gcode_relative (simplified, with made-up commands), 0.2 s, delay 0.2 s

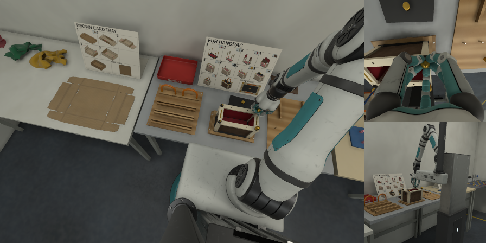R 482 -98 151, 0 0 -100, -85 -53 0, 14, tips 0 -16 146, 16 -6 146, 11 10 146, -6 12 145, -14 -3 146. Base. Camera -1 199 938, 38 9 -92, 24 -97 0

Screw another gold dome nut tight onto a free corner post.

G91 G1 X0.0 Y0.0 Z0.0 A0.0 B0.0 C0.0 S9.8
M100 (thumb) 0.0 -14.1 7.5
M100 (index) 18.1 -7.9 12.1
M100 (middle) 16.5 12.6 12.5
M100 (ring) -6.7 17.4 11.1
M100 (little) -21.0 3.9 12.1
